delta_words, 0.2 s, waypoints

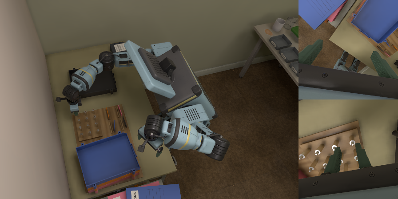R -341 1500 880, 0 100 1, -25 -1 97, 32. L 96 1180 520, -1 100 1, -71 -1 71, 110. Base. Camera 1611, 7 83 55, 100 -8 0

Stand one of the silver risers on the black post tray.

R left 4 down 9 near 2 tipaway 0 L right 2 near 5 tipaway 0 B500500500
